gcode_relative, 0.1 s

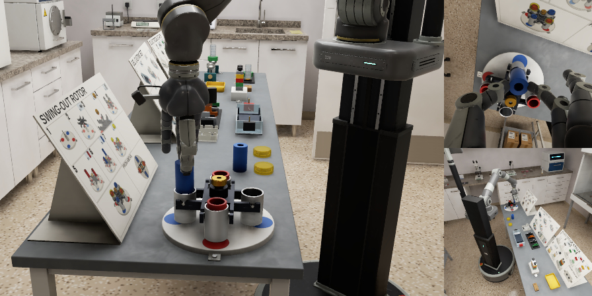R 719 -30 151, 0 0 -100, -60 -80 0, 31, tips 0 -27 175, 30 95 176, 0 27 178, -30 97 176. Base. Camera 1376 660 519, -70 -63 -34, -67 74 2

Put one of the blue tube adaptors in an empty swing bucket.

G91 G1 X0.1 Y0.5 Z-8.4 A0.0 B0.0 C0.0 S16.4
